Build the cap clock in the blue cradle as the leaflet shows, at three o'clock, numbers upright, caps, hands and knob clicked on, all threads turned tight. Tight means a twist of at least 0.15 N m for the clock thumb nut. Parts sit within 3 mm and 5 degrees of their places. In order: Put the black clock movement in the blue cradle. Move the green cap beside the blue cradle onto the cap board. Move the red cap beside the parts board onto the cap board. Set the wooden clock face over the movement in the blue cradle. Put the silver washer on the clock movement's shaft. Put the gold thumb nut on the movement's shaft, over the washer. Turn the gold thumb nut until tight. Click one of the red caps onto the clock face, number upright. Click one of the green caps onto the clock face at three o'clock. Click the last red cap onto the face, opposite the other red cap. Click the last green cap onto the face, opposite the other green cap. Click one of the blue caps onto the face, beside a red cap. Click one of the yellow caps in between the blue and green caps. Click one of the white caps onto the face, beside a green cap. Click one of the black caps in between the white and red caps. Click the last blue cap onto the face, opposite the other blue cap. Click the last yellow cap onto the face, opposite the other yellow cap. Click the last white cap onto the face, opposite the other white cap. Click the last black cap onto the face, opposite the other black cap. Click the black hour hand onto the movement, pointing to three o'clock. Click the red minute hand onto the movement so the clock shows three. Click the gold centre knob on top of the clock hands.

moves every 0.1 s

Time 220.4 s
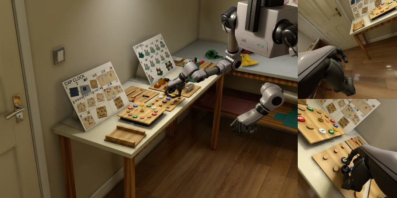C525 R539746782500600500402500520013t515526609i522563610m505545562r488543556l472541551e637699814 L612716616500600500600500502028t516483609i524424610m505457574r489460565l473462559e709687643

R469490455500494500500
R469494455500494500500
R470496455500494500500
R469499455500494500500
R470502456500494500500
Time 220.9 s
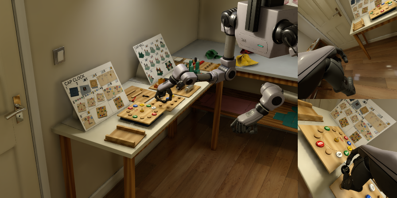C525 R523743758501600500400501510013t515526609i522563610m505545562r488543556l472541551e622706787 L612716616500600499600500502028t516483609i524424610m505457574r489460565l473462559e709687643

R471507457500494500500
R473511460500494501500
R483510475
R494507491
R501505501499500500500
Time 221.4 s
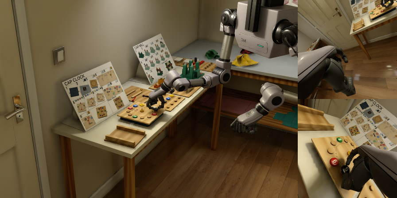C525 R512747742500600500400500502013t515526609i522563610m505545562r488543556l472541551e612704773 L611716616500600500600500502028t516483609i524424610m505457574r489460566l473462559e709687643

hold
hold
hold
hold
R500501500501497501500
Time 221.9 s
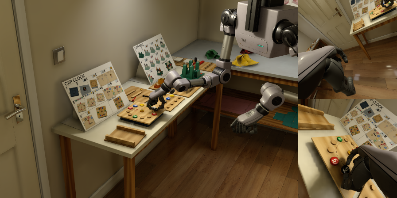C525 R512748742500600500400500501013t515526609i522563610m505545562r488543556l472541551e612705773 L612716616500600500600500502028t516483609i524424610m505457574r489460565l473462559e709687643

R500502499502495503500
R500504500
R500506500
R499506500
R500505500
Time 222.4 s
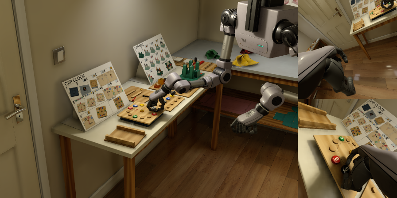C525 R512750742497600501400497497013t515526609i522563610m505545562r488543556l472541551e613705774 L612716616500600500600500502028t516483609i524424610m505457574r489460566l473462559e709687643

R501506500
R501508500
R501508500
R500500500
hold
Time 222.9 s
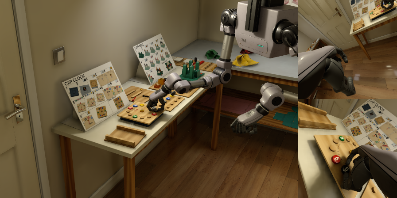C525 R512750742498600501400498497013t515526609i522563610m505545562r488543556l472541551e613705774 L612716616500600500600500502028t516483609i524424610m505457574r489460565l473462559e709687643

R500500500
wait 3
Rt501505499i500495498
R500500500500499500500t500501500i500499500
Rt500499500i500501500
hold
Rt500498500i500502500
Rt500498500i500502500
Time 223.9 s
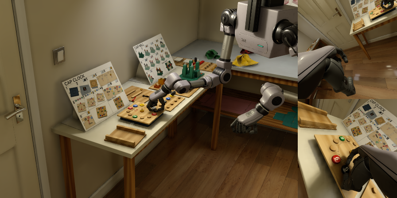C525 R512750742498600501400498497015t515524609i522565610m505545562r488543556l472541551e613705774 L612716616500600500600500502028t516483609i524424610m505457574r489460565l473462559e709687643

Rt500496500i500506500m500499504r500499504l500498503
Ri501506500m500499506r500499505l501497505
Rt501498500m500500506r500499505l501498505
Rt501500500m500500506r500499505l500499505
Rm500500506r500499505l500500504
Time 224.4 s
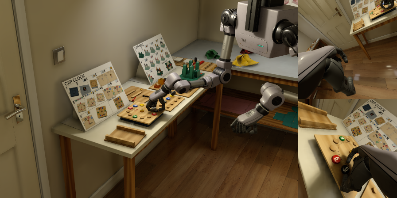C525 R512750742498600501400498497021t516521609i523571610m505544570r489541563l473538557e613705774 L612716616500600500600500502028t516483609i524424610m505457574r489460565l473462559e709687643

Rr500499504
Ri500500499
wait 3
R502496503500497500500
R504487511500491500500
R508483522500483500500i500501500
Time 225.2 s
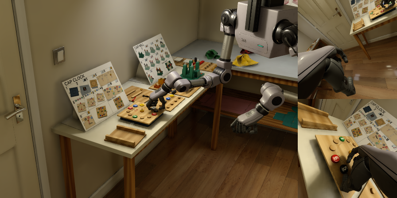C525 R513748744498600501400498491021t516521609i523571609m505544574r489540566l473538559e614705777 L612716616500600500600500501028t516483609i524424610m505457574r489460565l473462559e709687643

R512487532500474499500
R515493539500467499500t500499500
R515496541500465499500
R515498540499465499500i500501500
R516500540499465499500
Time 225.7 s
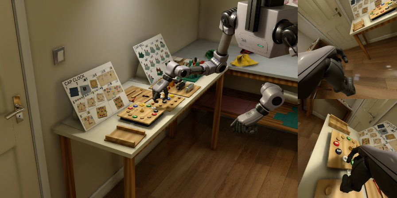C525 R519744761498600501417499444022t516521609i523572609m505544574r489540566l473538559e612699815 L612716616500600500600500501028t516483609i524424610m505457574r489460565l473462559e709687643

R516501540499465499500
R515502539500465498500
R515503540500466498500
R515505542500466498500
R515509541500466499500
